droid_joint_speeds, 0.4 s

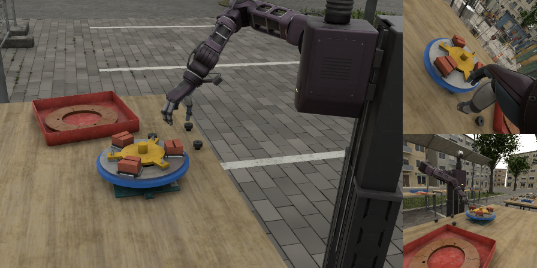R joints 101 44 -122 121 51 -38 56, 455 -63 140, 0 0 -100, 74 67 0, 48, tips 13 9 105, 19 69 105, 5 70 105, -8 34 56, -19 34 49. Torso joints 738. Base. Camera 200 1108 651, 14 -90 -42, -98 -17 4

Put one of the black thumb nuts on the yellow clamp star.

[-0.16, 0.70, -0.09, 0.20, 0.01, 0.19, -0.73, 0.40, 0.000, 0.000, 0.000, 0.000, 0.000, 0.000, 0.000, 0.000, 0.000, 0.000, 0.000, 0.000, 0.000, 0.000, 0.000, 0.003, 0.000, 0.000, 0.000]
